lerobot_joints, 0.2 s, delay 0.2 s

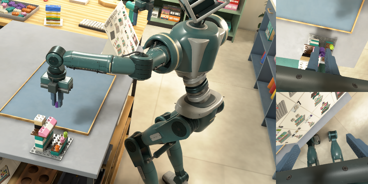R joints 116 26 -91 98 -66 97 -106, 411 -67 249, 0 0 -100, 0 -100 0, 110. L joints 55 121 -64 81 -72 88 84, 172 693 166, 0 -1 -100, -87 -49 0, 14. Torso joints 315. Base. Camera -687 1328 979, 49 -66 -57, -74 -66 13
{"right_j1.pos": 115.6, "right_j2.pos": 26.0, "right_j3.pos": -91.0, "right_j4.pos": 98.4, "right_j5.pos": -65.7, "right_j6.pos": 96.5, "right_j7.pos": -106.4, "right_grip.pos": 100, "left_j1.pos": 55.0, "left_j2.pos": 120.6, "left_j3.pos": -63.9, "left_j4.pos": 81.4, "left_j5.pos": -72.0, "left_j6.pos": 88.1, "left_j7.pos": 83.8, "left_grip.pos": 13, "t1.pos": 315.4, "forward.pos": 0.0, "left.pos": 0.0, "turn_left.pos": 0.0}

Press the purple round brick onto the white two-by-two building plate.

{"right_j1.pos": 115.6, "right_j2.pos": 26.1, "right_j3.pos": -91.0, "right_j4.pos": 98.4, "right_j5.pos": -65.7, "right_j6.pos": 96.6, "right_j7.pos": -106.4, "right_grip.pos": 100, "left_j1.pos": 49.1, "left_j2.pos": 111.4, "left_j3.pos": -56.9, "left_j4.pos": 58.6, "left_j5.pos": -75.2, "left_j6.pos": 92.5, "left_j7.pos": 71.1, "left_grip.pos": 6, "t1.pos": 315.3, "forward.pos": 0.0, "left.pos": 0.0, "turn_left.pos": 0.0}
